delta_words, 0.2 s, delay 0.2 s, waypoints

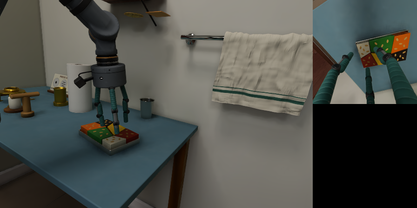R -122 229 546, 10 99 10, -98 8 19, 77. Camera 324, 2 26 96, 100 -8 0

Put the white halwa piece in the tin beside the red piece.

R left 15 up 36 near 14 tipaway 9 tipright 9 open 35
